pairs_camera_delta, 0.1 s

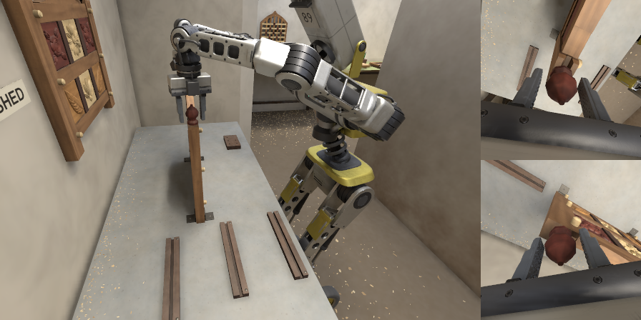R -235 -353 1098, -2 85 52, 81 32 -49, 52. L -143 -128 735, -3 85 53, 92 -18 35, 52. Base. Camera 695, 3 -85 -53

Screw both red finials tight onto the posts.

R: position x=+0 y=+0 z=+0 rotation rx=+0.0 ry=-1.5 rz=-0.9 grip=-15 | L: position x=+0 y=+0 z=+0 rotation rx=+0.1 ry=-2.6 rz=-1.6 grip=-15 | base forward=+0 left=+0 turn_left=+0.0
